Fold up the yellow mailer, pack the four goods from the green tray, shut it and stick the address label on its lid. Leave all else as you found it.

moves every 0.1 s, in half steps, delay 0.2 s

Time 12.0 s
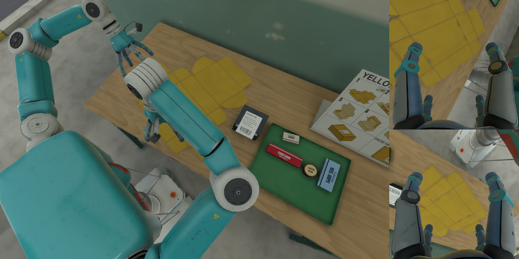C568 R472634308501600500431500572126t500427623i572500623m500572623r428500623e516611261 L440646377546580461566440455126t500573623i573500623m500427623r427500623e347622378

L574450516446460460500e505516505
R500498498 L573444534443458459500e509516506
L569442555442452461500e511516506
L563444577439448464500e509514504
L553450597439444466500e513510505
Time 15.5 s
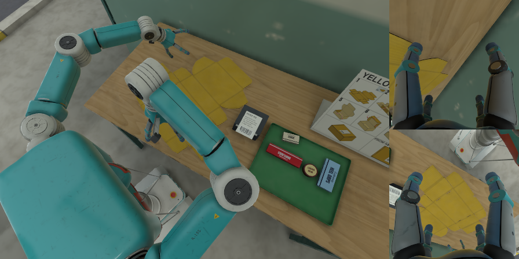C568 R472634308500600500431500572126t500427623i572500623m500572623r428500623e516611260 L471679437552577538440500580126t500573623i573500623m500427623r427500623e379631382

L498496498
R504504501
R526530513497502504500e517498483
R548556525495506507500e525492472
R562566530495506507500e526494470
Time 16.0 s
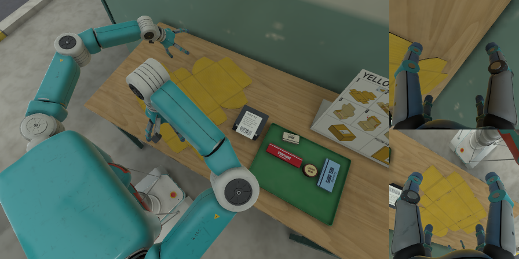C568 R473635309500600500431500572126t500427623i572500623m500572623r428500623e516611260 L471679436552576538440500580126t500573623i573500623m500427623r427500623e379631382

R562566530495506507500e520504479
R560564529495506507500e516520493
R560566529495506507500e514540503
R562566530495506507500e511546506
R560566529495506505500
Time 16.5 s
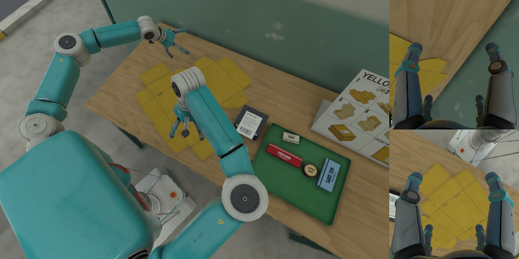C568 R490654317493600494435500576126t500427623i572500623m500572623r428500623e522612255 L471679436552577538440500580126t500573623i573500623m500427623r427500623e379631382

R558566529497506506500
R560568529497506508500
R562566530495506507500
R554558526495504505500
R530534514498502502500
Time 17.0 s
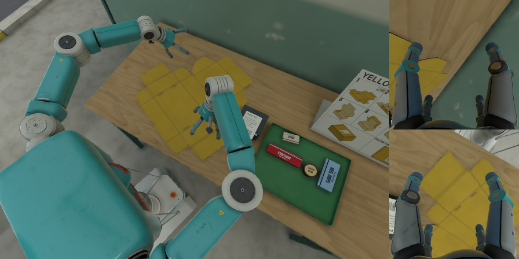C568 R507673325485598489439499580126t500427623i572500623m500572623r428500623e523625258 L471679436552577538440500580126t500573623i573500623m500427623r427500623e379631382

hold
hold
R498496500
hold
hold
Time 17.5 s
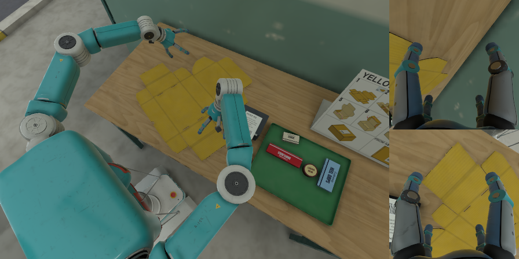C568 R512680328483598488441500580126t500427623i572500623m500572623r428500623e521630262 L471679436552577538440500580126t500573623i573500623m500427623r427500623e379631382

R498496498
hold
R499518496 L498510498
R495550493 L497532493500502500500
R496568491500502500500e512536492 L498546491
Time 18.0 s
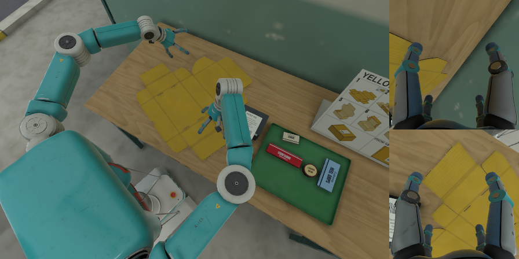C568 R512680328484598488441500580126t500427623i572500623m500572623r428500623e521630262 L471679436552576538440500580126t500573623i573500623m500427623r427500623e379631382

R496570491e510534492 L499546492500502500500e500516498
R496562491e505532495 L499540492
R495552493e503528496 L497532493
R495542495e500524498 L497532495
R496528497 L498526498
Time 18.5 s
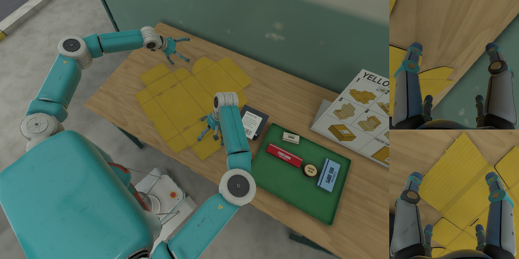C568 R511698326483598488441500581126t500427623i572500623m500572623r428500623e523638260 L471691435552577538442500581126t500573623i573500623m500427623r427500623e379635383

R498520498 L498516498
R498520498 L496518497
R498518498 L498516500
hold
R502516500 L502516502i504500499
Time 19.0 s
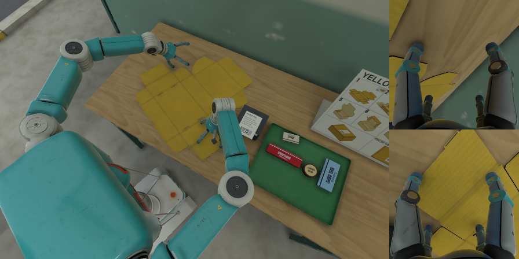C568 R511704325485598489441500581126t500427623i572500623m500572623r426500623e523642260 L470696434552576538442500581126t500573623i570500624m500427623r427500623e379638383

R502514500495500505500
Rr501500501 Li505500498
Li507500497
R495508493 L494508497
R486500487 L482500489500500498500i508500497
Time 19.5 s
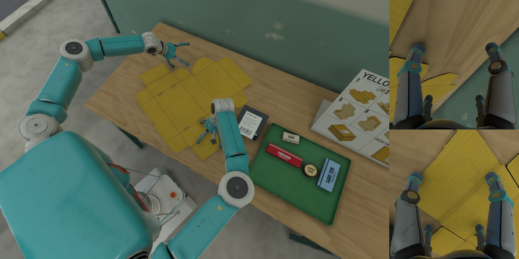C568 R511704325486599490442500581126t500427623i572500623m500572623r427500623e523642259 L470696434552577537442500581126t500573623i569500625m500427623r427500623e380638383

R485496483495496507500 L469496478500496500500i510500496
R488494477497492506500r505500502 L457496468500492500500i511500496
R494496477497488504500 L450498460498488502500i510500496
R498498479498486502500r505500502 L447502458495486503500
R497498481498484502500 L447504456495486503500i506500497
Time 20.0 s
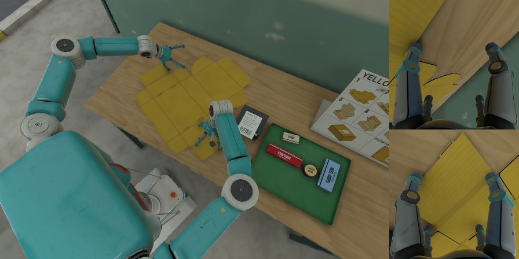C568 R508704322485598488438500579126t500427623i572500623m500572623r426500623e525642257 L463696429550578539438500579126t500573623i573500623m500427623r427500623e372635383

R497498481500484502500r505500502 L445504455497486504500
R497498483500486502500 L446504453497486504500
R497498483498486502500r506500502 L446504453495484503500
R497498483498486500500 L448504454495484503500
R497500485500486500500 L448504454495486503500
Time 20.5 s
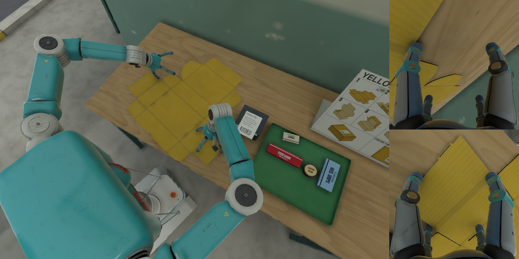C568 R508703317486598486428500569126t500427623i572500623m500572623r426500623e528642254 L449696417542580543428500570126t500573623i573500623m500427623r427500623e359632382

R495500485500486502500 L448504452495486503500
R495500485498486502500r504500501 L448504452495486503500e469486490
R494500487498486500500e503494496 L450504452495486503500i506500496
R494500487500486500500 L450504450495486503500
R492498486500486502500 L450504450495484503500
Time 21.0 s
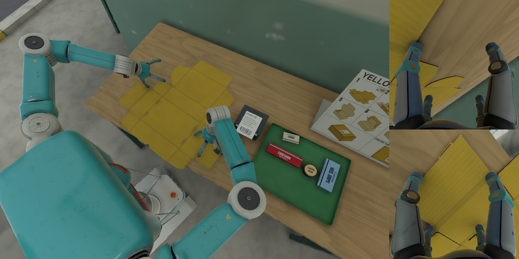C568 R507703313488598483419500559126t500427623i572500623m500572623r427500623e529642252 L435697405533583545420500559126t500573623i573500623m500427623r427500623e349628380

R490498486498486502500 L450504450497484504500
R494500491498490500500 L462502463498490502500
R497500495r504500502 L481502482i506500498
R498500500500498502500
hold
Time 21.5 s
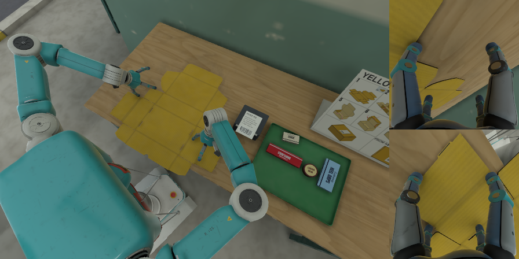C568 R506703310490598482413500550126t500427623i572500623m500572623r428500623e530641251 L424697394527585546413500550126t500573623i573500622m500427623r427500623e342626377

R498500500
R500500500 L502502500 B499500500
R504500503 L506502503 B497500501
R509500508 L511500508i506500498 B494500502
R512500512r503500501 L514500513 B491500503
